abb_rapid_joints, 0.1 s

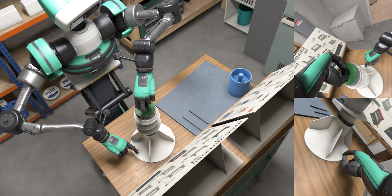R joints 61 63 -76 117 -131 48 -147, 476 -156 881, 3 2 -100, 87 48 3, 0, tips 33 78 94, 29 109 122, 5 41 64, -10 38 59, -22 38 55. L joints 113 28 -86 89 96 -68 16, 520 -21 1176, 0 2 -100, -68 74 1, 22, tips 15 -28 124, 24 -64 125, 6 -67 125, -10 -41 57, -22 -41 51. Torso joints 285. Base. Camera 1040 -304 1964, -53 31 -79, 63 77 -12
T_ROB_R: MoveAbsJ [61.4,62.5,-75.6,116.6,-130.7,48.4,-146.7], vmax, fine, tool0;
T_ROB_R: g_MoveTo 0.0;
T_ROB_R: Set_thumb [32.9,77.9,94.0];
T_ROB_R: Set_index [28.7,109.3,121.5];
T_ROB_R: Set_middle [5.3,40.5,64.2];
T_ROB_R: Set_ring [-9.8,37.6,58.6];
T_ROB_R: Set_little [-21.7,37.6,54.6];
T_ROB_L: MoveAbsJ [113.0,28.0,-86.0,88.5,95.8,-68.0,16.2], vmax, fine, tool0;
T_ROB_L: g_MoveTo 21.9;
T_ROB_L: Set_thumb [15.0,-28.3,123.9];
T_ROB_L: Set_index [24.1,-63.7,125.1];
T_ROB_L: Set_middle [6.2,-66.6,124.8];
T_ROB_L: Set_ring [-9.7,-41.4,56.9];
T_ROB_L: Set_little [-21.6,-41.2,51.4];
Set_torso [284.5];
Set_base [0.0,0.0,0.0];

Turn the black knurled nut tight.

T_ROB_R: MoveAbsJ [61.7,61.7,-76.2,115.8,-129.6,49.7,-147.9], vmax, fine, tool0;
T_ROB_R: Set_thumb [33.3,78.3,94.2];
T_ROB_R: Set_index [29.8,102.8,123.6];
T_ROB_R: Set_middle [5.3,40.6,64.1];
T_ROB_R: Set_ring [-9.8,37.5,58.5];
T_ROB_R: Set_little [-21.4,37.4,55.0];
T_ROB_L: MoveAbsJ [105.8,23.6,-77.7,75.0,110.4,-75.5,-23.9], vmax, fine, tool0;
T_ROB_L: g_MoveTo 7.3;
T_ROB_L: Set_thumb [16.0,-40.0,120.8];
T_ROB_L: Set_index [22.4,-57.0,122.9];
T_ROB_L: Set_middle [6.4,-61.9,123.0];
T_ROB_L: Set_ring [-9.8,-41.5,56.9];
T_ROB_L: Set_little [-21.2,-41.1,51.3];
Set_base [0.0,0.1,0.0];
